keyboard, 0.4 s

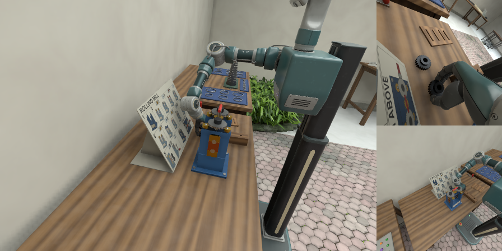R 122 587 969, 0 100 2, 87 -1 49, 35, tips 15 21 125, 24 70 125, 6 72 125, -10 40 64, -21 39 58. Base. Camera 1362, 4 49 87, 100 -8 0

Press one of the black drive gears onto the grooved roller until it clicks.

> a1 r7 x16 thumb 0 3 -1 index -1 -3 0 middle 1 -2 0 ring 0 0 -3 little 0 0 -3
